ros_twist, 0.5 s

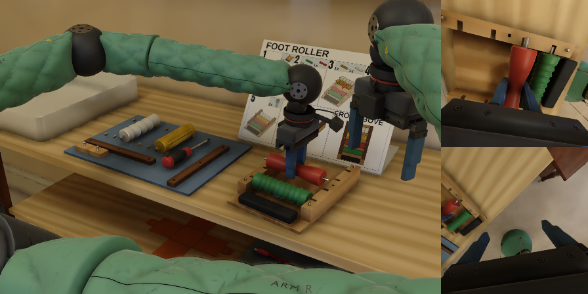R 602 -497 249, 1 0 -100, -48 -88 -1, 110. L 794 -266 65, 0 0 -100, -100 9 0, 29. Base. Camera -125 -674 611, 75 50 -44, 56 -83 0

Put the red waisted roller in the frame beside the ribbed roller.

right_twist: {linear: {x: 0.001, y: -0.001, z: -0.001}, angular: {x: 0.00, y: 0.00, z: 0.00}}
right_gripper: {position: 0.110}
left_twist: {linear: {x: 0.000, y: -0.002, z: -0.061}, angular: {x: 0.00, y: 0.00, z: 0.00}}
left_gripper: {position: 0.000}
cmd_vel: {linear: {x: 0.000, y: 0.000}, angular: {z: -0.002}}
